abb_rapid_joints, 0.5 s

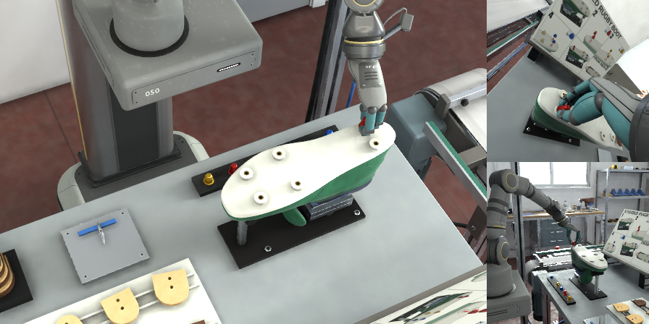R joints -56 17 -22 104 -34 43 76, 478 213 205, 0 1 -100, 95 -32 -1, 7, tips 12 29 104, 20 47 105, 5 51 106. Torso joints 571. Base. Camera 1104 -370 1223, -51 29 -81, 44 90 5
MoveAbsJ [-55.9,16.6,-22.4,103.6,-33.8,43.1,75.9], vmax, fine, tool0;
g_MoveTo 7.2;
Set_thumb [12.0,28.8,104.1];
Set_index [19.6,46.6,105.2];
Set_middle [4.9,50.5,105.7];
Set_torso [570.6];
Set_base [0.0,0.0,0.0];

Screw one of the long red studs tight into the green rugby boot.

MoveAbsJ [-54.8,42.3,-26.8,67.1,-16.1,89.2,115.4], vmax, fine, tool0;
g_MoveTo 0.0;
Set_thumb [14.2,41.5,99.7];
Set_index [18.4,40.9,103.1];
Set_middle [5.3,42.1,102.3];
Set_base [-0.1,0.0,0.0];
